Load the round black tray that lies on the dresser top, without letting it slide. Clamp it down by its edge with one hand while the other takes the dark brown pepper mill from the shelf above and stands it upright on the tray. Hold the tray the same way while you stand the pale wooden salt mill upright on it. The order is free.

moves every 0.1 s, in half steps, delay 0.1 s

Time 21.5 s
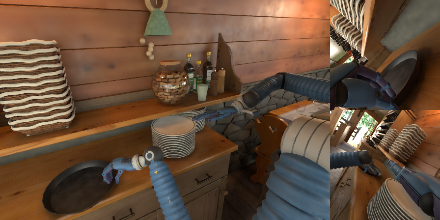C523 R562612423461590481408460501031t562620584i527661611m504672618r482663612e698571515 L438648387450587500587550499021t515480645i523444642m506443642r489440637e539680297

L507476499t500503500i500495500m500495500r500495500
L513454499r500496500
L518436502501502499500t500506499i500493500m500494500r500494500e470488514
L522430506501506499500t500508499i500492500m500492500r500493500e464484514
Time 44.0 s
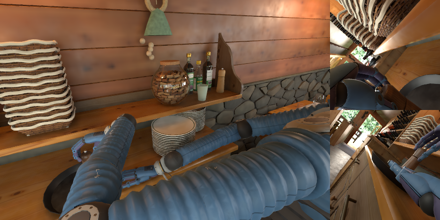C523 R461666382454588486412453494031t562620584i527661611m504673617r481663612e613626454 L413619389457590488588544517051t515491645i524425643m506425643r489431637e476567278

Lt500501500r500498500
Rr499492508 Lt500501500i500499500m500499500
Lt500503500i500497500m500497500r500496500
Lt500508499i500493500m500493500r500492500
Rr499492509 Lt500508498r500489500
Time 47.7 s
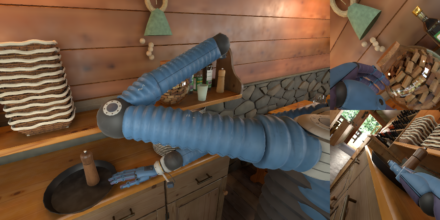C523 R461666382454588486412453494031t562620584i527661611m504673617r482663612e613626454 L528545458467588534556547431079t514506642i523412643m506411642r489410637e468553351

L594482563500524500500e521494581
Rr498492509 L592484564500524500500e525494580
L592484567500524500500e528492577
L591484568500524497500e528500575
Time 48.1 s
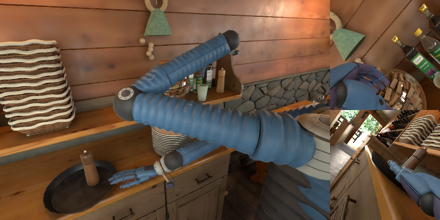C523 R461666382454588486412453494031t562620584i527661611m504673617r482663612e613626453 L548542472473588539543547423079t514506642i523412643m506411642r489410637e474550372

L588484571500526497500e533504573
Rr498492508 L586486573500526497500e534502569
L584490575500526497500e533506565
L579490579501526499500e534512564
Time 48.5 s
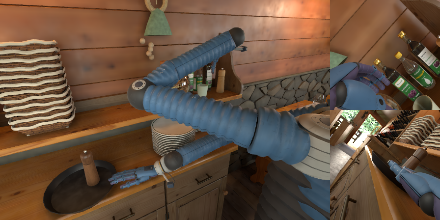C523 R461666382454587486412453494031t562620584i527661611m504673617r482663612e613626453 L566540487482589542529545416079t514506642i523412643m506411642r489410637e481548389

Rr499492509 L576494585501526499500e536516562
L573498588502528496500e533524556
R503502500r499491509 L566502592502530496500e533524551
Rr499492508 L560506594503530497500
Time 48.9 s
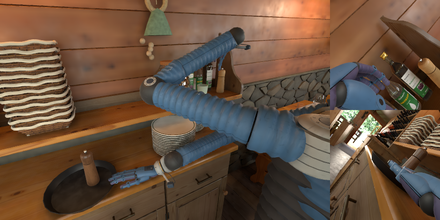C523 R461666382454587486412453494031t562620584i527661611m504673617r482663612e613626453 L582539506492589544513545412079t514506642i523412643m506411642r489410637e490549404

L556510598504530499500
Rr499491509 L552510600503530497500
L547510595503528497500
L545510587503524497500e534524539
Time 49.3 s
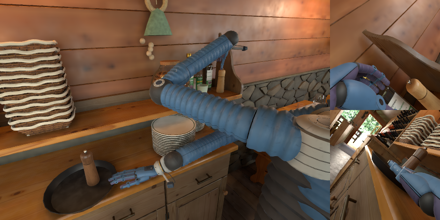C523 R461666382454587486412453494031t562620584i527661611m504673617r482663612e613626453 L594541526502589545494545411079t514506642i523412643m506411642r489410637e499554415

L539508568503520500500
L529502546503514500500
L516500523501508499500
hold
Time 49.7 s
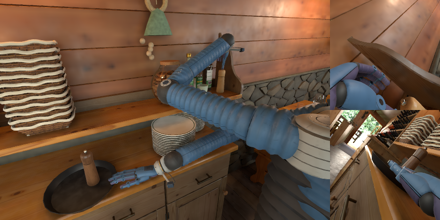C523 R461666382454588486412453494031t562620584i527661611m504673617r482663612e613626453 L601543539509589545483546413079t514506642i523412643m506411642r489410637e506556423

L501496499
hold
hold
L506498500
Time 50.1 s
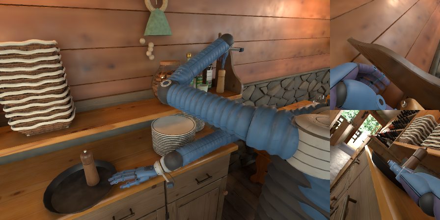C523 R461666382454588486412453494031t562620584i527661611m504673617r482663612e613626453 L601543540509589545483546413079t514506642i523412643m506411642r489410637e506557424

hold
Rr498492509 L506500500
hold
hold
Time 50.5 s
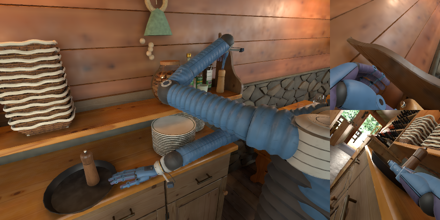C523 R461666382454588486412453494031t562620584i527661611m504673617r481663612e613626453 L602544540509589545483546413079t514506642i523412643m506411642r489410637e507557424

hold
L511514506501498501500t501498500i500502500m500502500r500503500
Rr499492508 L518532513500496503500t501497501m500501500
L523552519498496504500t501500500i500501500m500501500r500501500
L520560522t500499500m500501500r500501500
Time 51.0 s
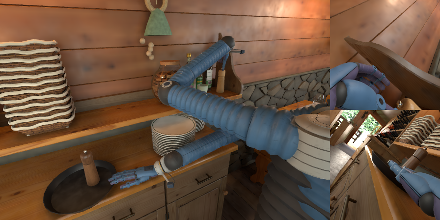C523 R461666382454587486412453494031t562620584i527661611m504673617r481663612e613626453 L603547541508589546483546413077t515504642i523413643m506412642r489412637e508559425

Rr499491509 L512562516e500536503
L503554509e490532493
L494542503501502499500
Rr499492508 L492536500502504496500t500501500
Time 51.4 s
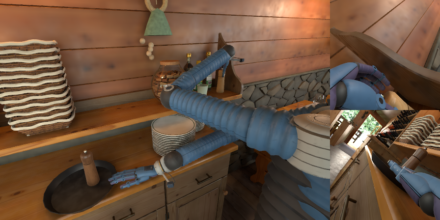C523 R461665382454588486412453494031t562620584i527661611m504673617r482662613e613626453 L605560545507589545484546413075t515503642i523413643m506413642r489413637e509565426

L494514500502504496500
R503502500
hold
Lt500499500i500502500m500502500r500502500
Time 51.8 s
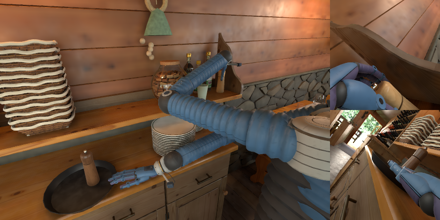C523 R461666382454588486412453494031t562620584i527661611m504673617r482663612e613626453 L603565545510588546483547413076t515504642i523413643m506413642r489413637e507570425

Lt500495501i500505500m500505500r500505500
Lt500492501i500508500m500509500r500508500
Lt500489502i500510500m500510500r500510500
Lt500489502i500511500m500511500r500511500
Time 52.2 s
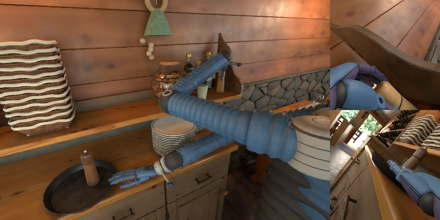C523 R461666382454588486412453494031t562620584i527661611m504673617r482663612e613626453 L603565545510588546483547413067t515500643i523418643m506418642r489418637e507569425

Rr500491510 Lt500488501i500511500m500511500r500511500
Lt500502500i500501500m500511500r500510500
Lt500497501i499502499m500500499r500503500
Lt500491502i499505498m500500498
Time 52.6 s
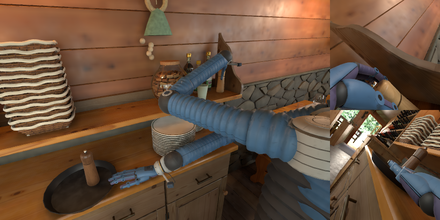C523 R461666382454587486412453494031t562620584i527661611m504673617r482663612e613626453 L603565545510588546483547413051t515493644i524426643m506428644r489432637e507570425

Lt500483502i499507498
Rr499491510 Lt500486501m500502498r500499500
Li499508498m500504499
Rr499491509 L503494497t501490501i499510498m500506499
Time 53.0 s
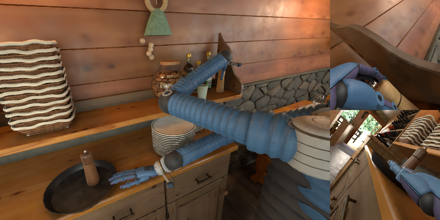C523 R461666382454587486412452494031t562620584i527661611m504673617r482663612e613626453 L603565545510588546483547413049t515490645i523426642m506426642r489432637e507570425

Rr499490510 L503484497r500501500
L503472497
Rr499491509 L503464500
L503464500
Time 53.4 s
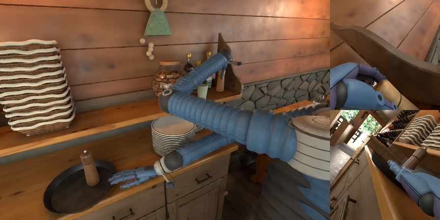C523 R461666382454587486412452494031t562620584i527661611m504673617r482663612e613627453 L603563545510588546483547413049t515491645i523426642m506427642r489432637e507568425

L504472499
L506480497
L504486499
hold
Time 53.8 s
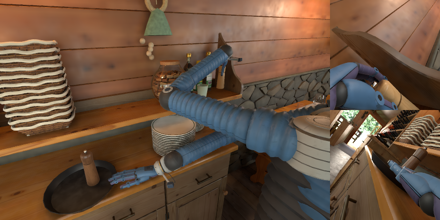C523 R461666382454587486412453494031t562620584i527661611m504673617r482663612e613626453 L603557545510588546483547413049t515491645i523426642m506427642r489432637e508565426

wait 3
L503496497
Rr499491510 L502496496
hold
hold
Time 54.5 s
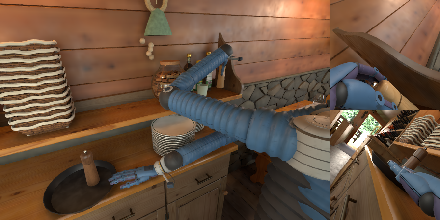C523 R461666382454587486412453494031t562620584i527661611m504673617r482663612e613626453 L603557545510588546483547413049t515491645i523426642m506427642r489432637e508565426

Rr499491509
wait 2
Rr499490509 L498490474500496500500
L492484447500492500500
L486478420500488500500e465486465
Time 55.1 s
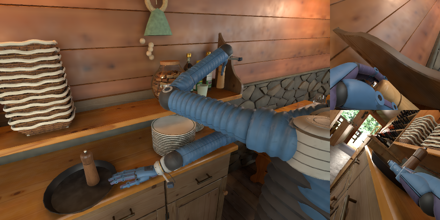C523 R461666382454587486412452494031t562620584i527661611m504673617r482663612e613626453 L603557543509589546484546413049t515491645i523426642m506427642r489432637e507565425

Rr499489511 L479476404499484501500
L473474397499482501500
Rr499489511 L467478397497482500500
Rr499490511 L461480400497482500500
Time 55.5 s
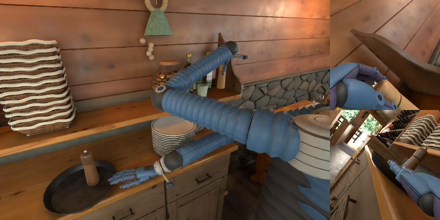C523 R461666382454588486412453494031t562620584i527661611m504673617r481662612e613626453 L598552525504588547493547412049t515491645i523426642m506427642r489432637e499562416

L454480401497480500500e450486437
Rr499490510 L450482402496480498500e452482433
Rr499490510 L444482405496480498500e450488429
Rr499491509 L437486409497480500500e452494425
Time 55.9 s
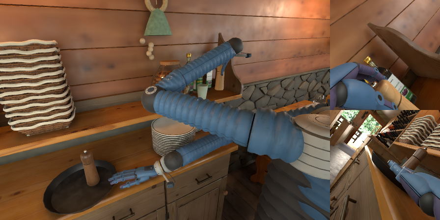C523 R461665382454587486412452494031t562620584i527661611m504673617r481662613e613626453 L587549504499589546506546412049t515491645i523426642m506427642r489432637e489558404

L431486414497480500500e452494419
L427490418497480500500e451498412
L424490421499480501500t502489501i499508498m500504498e452502408
L421492423497480503500e455504405
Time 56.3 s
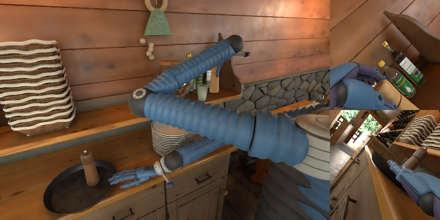C523 R461666382454587486412452494031t562620584i527661611m504673617r481663612e613626453 L572547486493589545519545413049t515491645i523426642m506427642r489432637e480557389

L419496428496480501500e458504399
Rr500491510 L416496430499480501500e463508395
L413496433499480501500e464514391
L413500433499480501500e470514389
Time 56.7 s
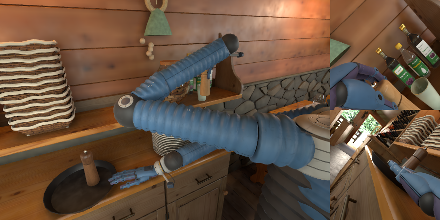C523 R461666382454587486412452494031t562620584i527661611m504673617r481663612e613626453 L554546470486589543531545416049t516491645i523426642m506427642r489432637e472557369

Rr499491509 L413502433499480501500e475510382
Rr499492508 L413504436499480501500t499489501m500504499
L413504436499480501500
Rr499491509 L413508436499480501500
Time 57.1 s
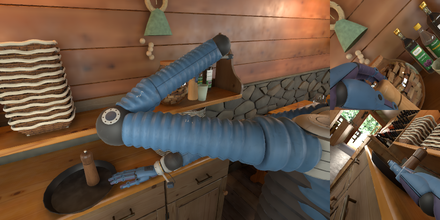C523 R461666382454587486412452494031t562620584i527661611m504673617r482663612e613626453 L535547456480589540543545421049t516491645i523426642m506427642r489432637e467558347

L413506436500480503500
L412508437500480503500
L413510436500480500500e509508369
L415510437500480500500e513506370
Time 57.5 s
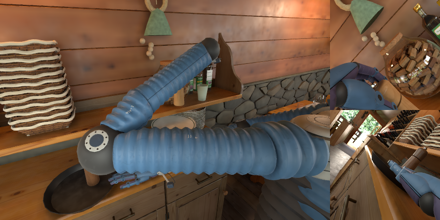C523 R461666382454587486412452494031t562620584i527661611m504673617r482663612e613626453 L515550443474589537553545428049t515491644i523426642m506427642r489432637e466562323

L416512436500480500500e520506375
L416514436499478501500
L415516435499478501500
Rr499490510 L416514433500480500500
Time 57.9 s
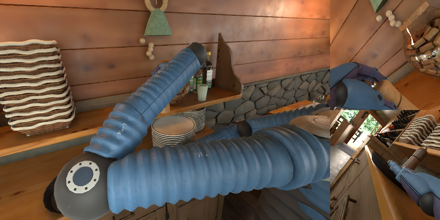C523 R461666382454587486412453494031t562620584i527661611m504673617r482663612e613626454 L496554429469589533563545437049t515491644i523426642m506427642r489432637e469562299

L418514432501480501500
L419514430500480503500
L419514430499480501500
L421516429499480501500t502490501i499508499
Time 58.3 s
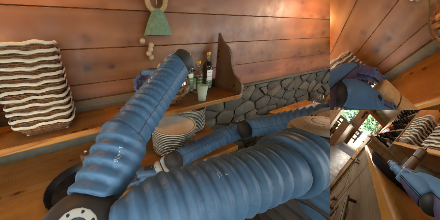C523 R461666382454587486412453494031t562620584i527661611m504673617r482663612e613626454 L477558415464589528571545447049t515491644i523426642m506427642r489432637e476562278

L421516429499480501500
L422518428499480501500e547496418
Rr498491510 L422518428499480501500
L422520428499480501500
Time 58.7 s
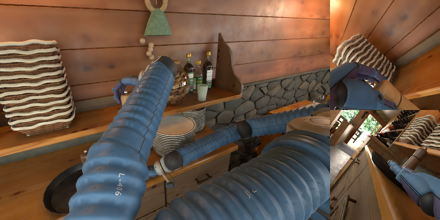C523 R461666382454587486412453494031t562620584i527661611m504673617r482663612e613626454 L460563399460589521578545457049t516491644i523426643m506427642r489432637e485560261

L421524429499480501500
Rr499491509 L423526432499480501500
Rr499490510 L423530435499480501500t499490501
Rr499491509 L420540440499478501500e525496468
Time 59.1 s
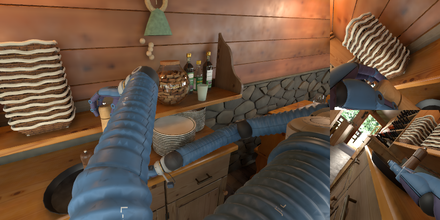C523 R461666382454587486412452494031t562620584i527661611m504673617r481663612e613626454 L442568384457589515583545468049t516491644i523426643m506427642r489432637e494558249

Rr499490509 L420546446500478503500
L419554457500478503500
L423562467501478501500
Rr499490511 L426572482501480501500
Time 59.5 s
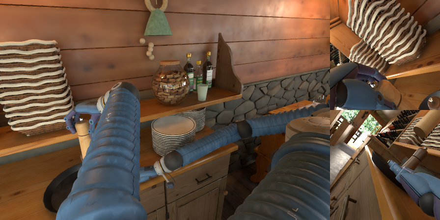C523 R461666382454587486412453494031t562620584i527661611m504673617r482662612e613626454 L424579372455589507587546481049t515491644i523426643m506427642r489432637e497557244

Rr499491510 L430578492501480501500
L433582502500480500500
L437582509501480501500
L440582515501482501500
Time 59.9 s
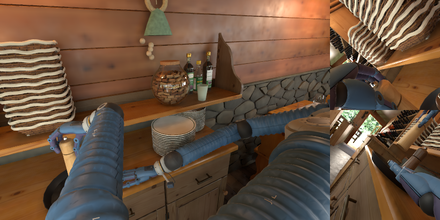C523 R461666382454587486412453494031t562620584i527661611m504673617r482663612e613626454 L408596369455589501589545495049t515491644i523426643m506427642r489432637e493558250

L446578515501484501500
L454566515501486501500
L461554514501488501500
L470540512501490501500
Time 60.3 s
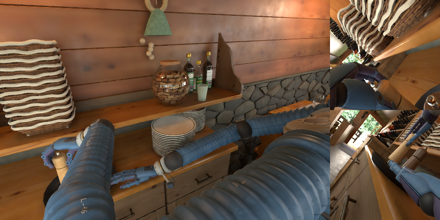C523 R461666382454587486412452494031t562620584i527661611m504673617r482663612e613626454 L396613372454589497589546506049t515491644i523426643m506427642r489432637e486561260

Rr499490510 L480528508501494501500
L493512504
L499500501500498500500
L503494500
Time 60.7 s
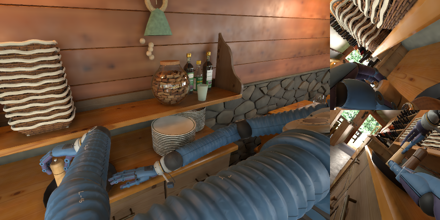C523 R461666382454587486412452494031t562620584i527661611m504673617r482663612e614626454 L391621374454589495588546511049t515491644i523426643m506427642r489432637e483563265

hold
hold
hold
Lt502490501m500504499
L503492500
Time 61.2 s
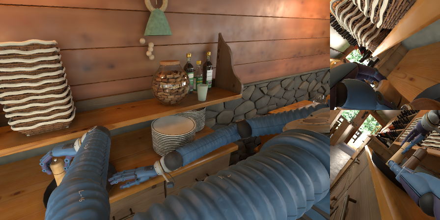C523 R461666382454587486412453494031t562620584i527661611m504673617r482663612e613626454 L390621374454589495588546511049t515491644i523426643m506427642r489432637e482563266

Rr499491510
hold
hold
Rr499491510 L504498502
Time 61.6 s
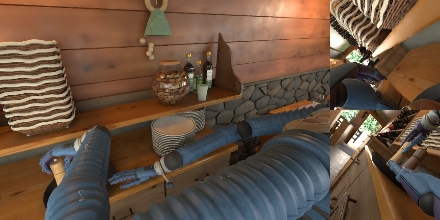C523 R461666382454587486412453494031t562620584i527661611m504673617r482663612e614626454 L390620374454589495588546511050t516491644i523426643m506427642r489432637e482563266

Rr499491509 L506504503501502501500
Rr499490510 L504508502
L504508499t499490501
L503502500
